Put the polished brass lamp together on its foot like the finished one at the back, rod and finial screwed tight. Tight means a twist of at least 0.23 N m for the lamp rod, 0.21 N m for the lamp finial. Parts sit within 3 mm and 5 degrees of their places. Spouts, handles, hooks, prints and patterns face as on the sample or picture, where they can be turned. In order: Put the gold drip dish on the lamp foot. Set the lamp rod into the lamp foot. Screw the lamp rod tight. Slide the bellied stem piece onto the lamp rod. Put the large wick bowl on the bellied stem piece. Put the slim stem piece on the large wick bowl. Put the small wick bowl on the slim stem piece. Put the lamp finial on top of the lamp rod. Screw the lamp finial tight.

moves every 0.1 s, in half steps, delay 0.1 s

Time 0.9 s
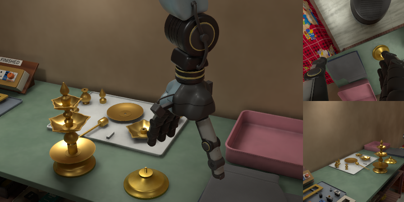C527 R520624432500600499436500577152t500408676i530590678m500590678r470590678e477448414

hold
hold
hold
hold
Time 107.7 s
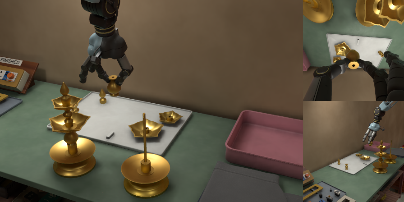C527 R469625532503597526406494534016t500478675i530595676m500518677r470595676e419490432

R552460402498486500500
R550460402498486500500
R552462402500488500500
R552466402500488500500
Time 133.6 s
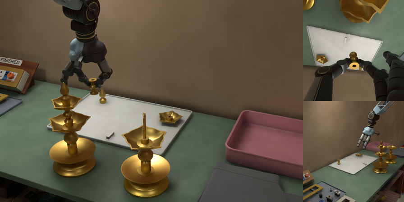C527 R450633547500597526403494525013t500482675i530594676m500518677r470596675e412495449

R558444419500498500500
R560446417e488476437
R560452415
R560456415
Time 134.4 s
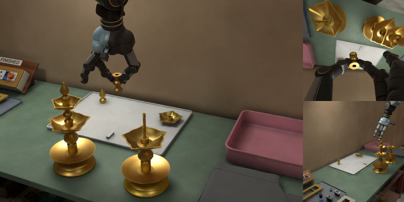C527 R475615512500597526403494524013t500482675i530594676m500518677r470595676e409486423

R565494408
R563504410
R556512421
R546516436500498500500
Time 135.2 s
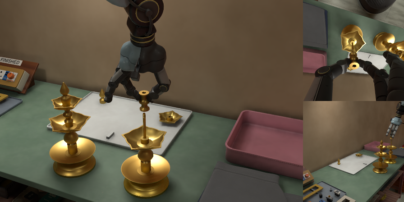C527 R494617485499597526403493523013t500482675i530594676m500518677r470595676e414485416

hold
R500498500
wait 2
R498500498500500502500
R496504496500502504500
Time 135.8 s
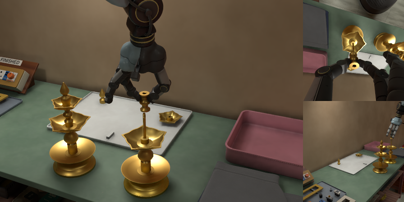C527 R494617485500597525403494523013t500482675i530594676m500518677r470595676e413485416

R496506496
R498508498
R500510498
R500512498
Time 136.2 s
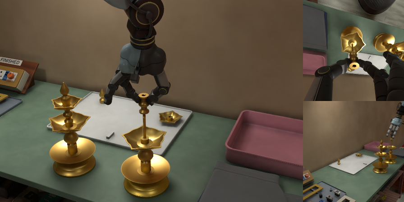C527 R494619485499597525403493524013t500482675i530594676m500518677r470595676e414486416

R500512500
R500510500
R500510500
R500512498
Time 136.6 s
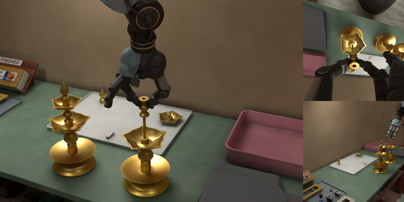C527 R494621485499597525403493524013t500482675i530594676m500518677r470595676e416486417

R500510500
R500504500
hold
hold
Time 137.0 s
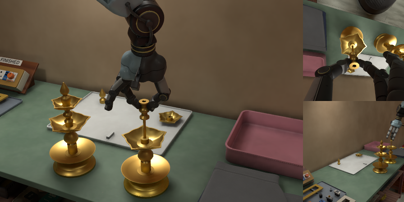C527 R494622485499597525403493524013t500482675i530594676m500518677r470595676e416486418

R500510500
R500526500
R500546500
R500558500
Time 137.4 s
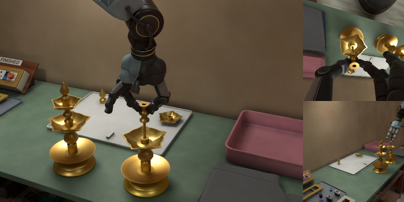C527 R494627485499597525403493523013t500482675i530594676m500518677r470595676e419487419

R500562500e532514527
R500554500
R500534500
R500518498
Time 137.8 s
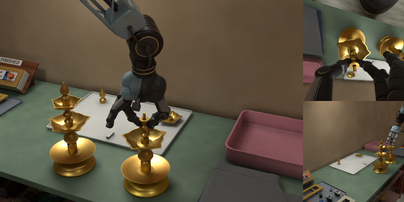C527 R494638485498597525403492523013t500482675i530594676m500518677r470595676e424490423

hold
R500502500
hold
hold
R500500500t500507498m500484494
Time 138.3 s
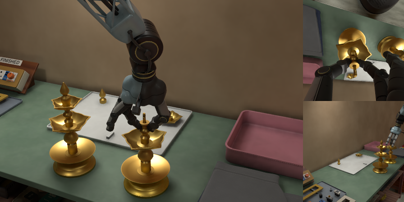C527 R494639485499597525403493524013t500482675i530594676m500518677r470595676e425490424

Rt500489506i500499501m500503502r500498501
Rt500457509i500498501m500531507r500497501
Rt500440505i500497502m500554506r500496502
Rt500439496m500554500
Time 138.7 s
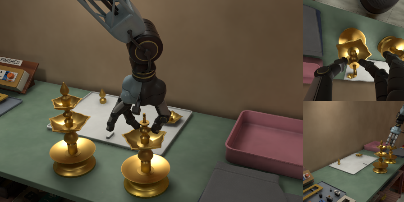C527 R494639485499597525403493524073t500449684i530592677m500546685r470593677e425490424

Rt500458492i500498501m500534496
Rm500524494
Rt500491496m500516495
Rt500495498m500510497
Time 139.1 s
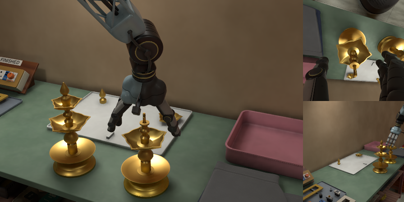C527 R494639485499597525403493524150t500410678i530590678m500584680r470591678e425490424

R501496508500496500500t500501499i500497500m500499499r500496500
R506490523498490500500t500505499i500493500m500493500r500493500
R512486545496484500500t500509500i500491500m500490500r500490500
R518484568494480499500t500510499i500490499m500490499r500490499
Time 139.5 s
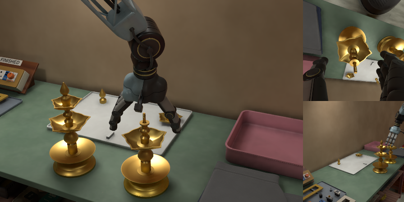C527 R494638487498597524402493519147t500413677i530585678m500583679r470585678e426491425

R522492586492476499500t500509499i500490499m500490499r500490499
R523504601492474499500t500508500i500496500m500497500r500496500
R522518605494474497500t500506500i500496500m500497500r500496500
R522524605494476497500t500496500e537546576
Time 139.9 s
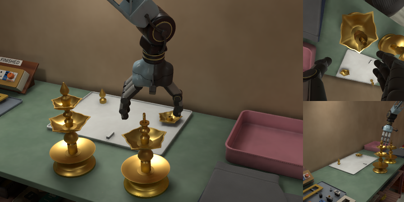C527 R498637505494598518400494502128t500423676i530575678m500574678r470575678e431496435

R520530602494476497500t500500501i500494501m500495500r500494501e535552578
R520534602494474495500t500499499i500498500m500499500r500498500e535556578
R521540600494474495500t500505499m500499500e535560574
R521540598496474496500t500505500i500498500m500498500r500498500e533564573
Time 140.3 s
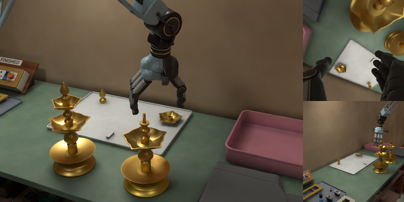C527 R503644526493599512401495484125t500423677i530571678m500571678r470570678e439506450

R519544598496476496500t500510502i500495501m500494501r500495501
R519546598496476496500t500501500i500501500m500501500r500501500
R517546596494474495500i500502500m500502500
R519548594495474493500
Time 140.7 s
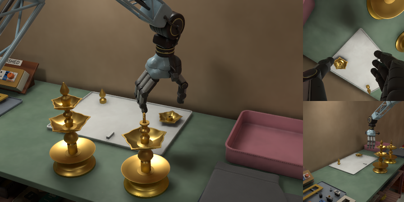C527 R507653546494600507406496467117t500429677i530569679m500569679r470569679e446521466

R519550594497476494500
R519552594499476494500
R518554586499476494500
R513554576497476494500
